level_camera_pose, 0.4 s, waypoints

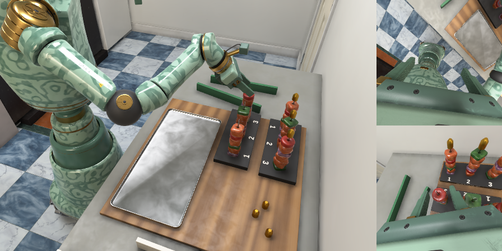R 193 543 749, 71 70 5, 5 2 -100, 48. L -156 302 904, 0 100 0, 17 0 -98, 110. Base. Camera 1539, 0 69 72, 100 0 0
R548636437571570505505502400048 L461575476500600500517500402110 B500500500

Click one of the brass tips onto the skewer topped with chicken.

R545629419570571496492501400048
